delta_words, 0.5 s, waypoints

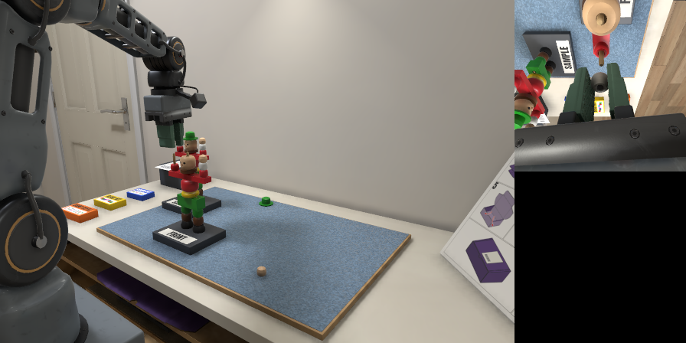R -198 148 819, 0 100 1, -48 0 -88, 18. Base. Camera 382, -1 26 96, 100 2 0

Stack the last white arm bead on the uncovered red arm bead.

R right 4 down 11 near 5 close 4 B500500500
